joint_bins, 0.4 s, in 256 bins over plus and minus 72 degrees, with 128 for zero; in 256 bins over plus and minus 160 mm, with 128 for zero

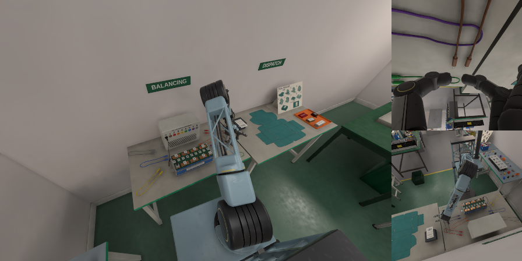R joints 9 63 -28 87 7 50 46, 617 -391 56, -38 -19 -90, 25 -96 9, 18, tips 0 -22 158, 30 125 157, 0 19 160, -30 125 157. Torso joints 600. Camera 17 177 954, 67 -23 -71, -33 -94 0

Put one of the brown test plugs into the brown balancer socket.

131 134 130 124 132 127 132 30 128 128 128 128 128 128 128 128 128 128 128 128 128
